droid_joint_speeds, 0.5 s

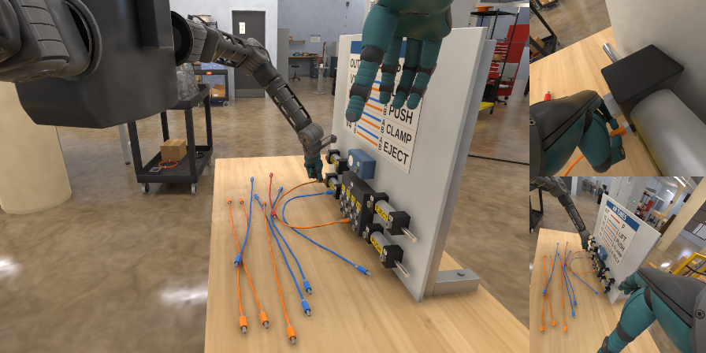R joints 107 62 -94 95 -53 75 148, 512 -243 513, -17 7 -98, 39 92 0, 96, tips 15 -12 123, 21 106 124, 4 106 125, -13 107 122. L joints 68 75 -117 84 -122 45 -32, 415 588 50, 31 -25 -92, 28 -90 34, 2, tips 15 -35 107, 18 -58 108, 7 -45 62, -10 -44 56. Torso joints 569. Base. Camera 478 -628 575, -22 90 -38, 97 24 0

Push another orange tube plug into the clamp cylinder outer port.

[0.00, 0.00, 0.00, 0.00, 0.00, 0.00, 0.00, 0.00, 0.000, 0.000, 0.000, 0.000, 0.000, 0.000, 0.000, 0.000, 0.000, 0.000, 0.000, 0.000, 0.00, 0.00, 0.00, 0.00, 0.00, 0.00, 0.00, 0.93, -0.010, 0.050, 0.027, -0.011, -0.044, 0.026, 0.000, 0.000, 0.000, 0.000, 0.000, 0.000, 0.000, 0.000, 0.000, 0.000]
